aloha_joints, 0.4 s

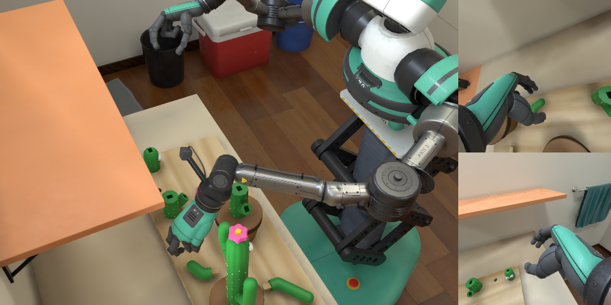R joints 24 55 12 128 48 -77 75, 526 -307 316, 51 48 -71, 79 -60 16, 44, tips 15 17 124, 24 76 125, 6 76 125, -9 40 66, -21 39 60. L joints 91 31 -83 70 66 -71 61, 663 144 133, -14 -19 -97, -94 -28 19, 54, tips 15 -12 125, 23 -81 126, 6 -81 126, -10 -40 67, -22 -39 60. Torso joints 240. Base. Camera 883 805 1152, -30 -61 -73, -90 43 0
[1.596, 0.544, -1.453, 1.220, 1.148, -1.241, 1.065, 0.57, 0.015, -0.012, 0.125, 0.023, -0.081, 0.126, 0.006, -0.081, 0.126, -0.010, -0.040, 0.067, -0.022, -0.039, 0.060, 0.411, 0.958, 0.203, 2.240, 0.829, -1.344, 1.310, 0.46, 0.015, 0.017, 0.124, 0.024, 0.076, 0.125, 0.006, 0.076, 0.125, -0.009, 0.040, 0.066, -0.021, 0.039, 0.060, 0.240, 0.000, 0.000, 0.000]

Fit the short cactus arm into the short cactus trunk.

[1.572, 0.499, -1.553, 1.141, 1.042, -1.268, 1.208, 0.57, 0.015, -0.012, 0.125, 0.023, -0.082, 0.126, 0.006, -0.081, 0.126, -0.010, -0.040, 0.067, -0.021, -0.039, 0.060, 0.405, 0.955, 0.203, 2.239, 0.826, -1.339, 1.308, 0.46, 0.015, 0.017, 0.124, 0.024, 0.076, 0.125, 0.006, 0.075, 0.125, -0.009, 0.040, 0.066, -0.021, 0.039, 0.059, 0.241, 0.000, 0.000, 0.000]
